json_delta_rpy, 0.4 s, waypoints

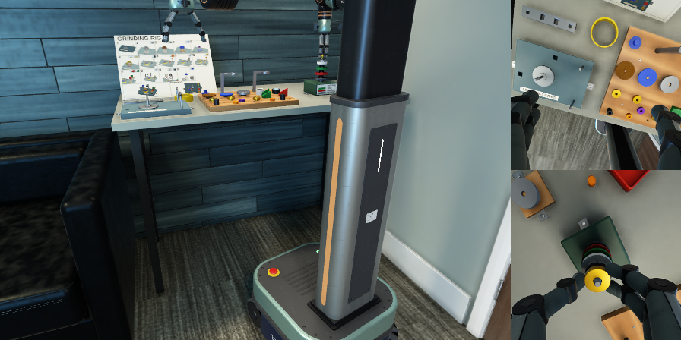R 487 -385 1023, 0 0 -100, -79 62 0, 20, tips 0 -19 145, 12 19 146, -12 18 147. L 563 239 1105, 0 0 -100, 0 -100 0, 126, tips 0 75 145, 12 -74 147, -12 -74 147. Base. Camera -677 709 1124, 78 -49 -39, -53 -85 -1

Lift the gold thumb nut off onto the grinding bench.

{"right": {"position": {"x": 0.2, "y": 1.4, "z": 1.5}, "rotation": {"roll": 0.1, "pitch": 0.1, "yaw": 40.2}, "grip": 0.05, "thumb": {"thumb_x": 0.0, "thumb_y": 16.5, "thumb_z": -6.7}, "index": {"index_x": 0.0, "index_y": -12.0, "index_z": -4.0}, "middle": {"middle_x": 0.0, "middle_y": -12.5, "middle_z": -4.0}}, "left": {"position": {"x": -0.6, "y": -0.6, "z": 0.4}, "rotation": {"roll": 0.0, "pitch": -0.1, "yaw": 0.0}}, "base": {"forward": 0.0, "left": -0.2, "turn_left": 0.1}}
